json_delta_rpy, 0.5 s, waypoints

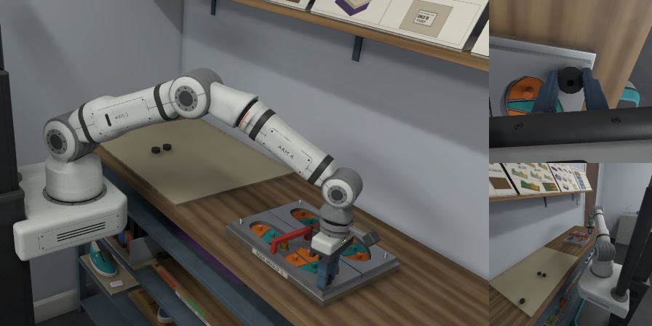R 370 -635 53, 0 0 -100, -97 -25 0, 27. Base. Camera -442 -1271 763, 59 69 -41, 78 -62 9

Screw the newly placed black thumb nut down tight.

{"arm": {"position": {"x": 0.7, "y": 0.8, "z": 0.7}, "rotation": {"roll": 0.3, "pitch": 0.4, "yaw": -69.7}, "grip": 0.00}, "base": {"forward": 0.1, "left": 0.0, "turn_left": 0.0}}
